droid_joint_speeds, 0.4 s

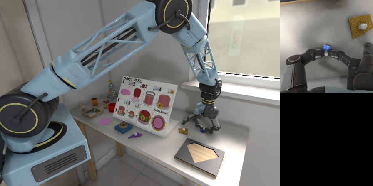R joints 24 56 19 88 -21 38 -94, 798 -132 770, 2 4 -100, -13 99 4, 10, tips 0 -18 158, 30 117 163, 0 15 160, -30 117 163. Torso joints 490. Camera 102 -534 1326, 52 76 -38, 81 -58 -6

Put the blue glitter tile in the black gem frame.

[-0.04, -0.19, -0.09, 0.16, 0.06, -0.14, 0.26, 0.95, 0.000, 0.004, 0.000, 0.000, -0.003, 0.002, 0.000, 0.000, 0.000, 0.000, -0.003, 0.002, 0.000]
